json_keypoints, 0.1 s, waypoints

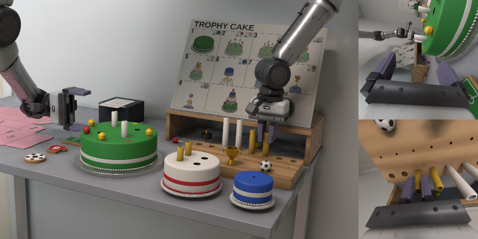R -102 -362 85, 0 0 -100, 67 74 0, 16. L 148 96 110, -64 -77 0, 0 0 -100, 94. Base. Camera -1219 235 465, 92 -29 -26, -29 -96 4
{"right": {"points": [-102.2, -361.6, 205.0, -114.0, -374.9, 85.1, -90.1, -348.5, 85.0]}, "left": {"points": [225.4, 188.5, 110.4, 148.4, 96.4, 53.5, 148.5, 96.4, 167.5]}, "base": [0.0, 0.0, 0.000]}

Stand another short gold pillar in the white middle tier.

{"right": {"points": [-103.0, -358.9, 237.2, -113.8, -369.9, 117.3, -93.2, -347.1, 117.2]}, "left": {"points": [226.1, 188.8, 111.8, 149.5, 96.9, 54.1, 149.3, 96.2, 168.1]}, "base": [0.0, -0.1, 0.000]}
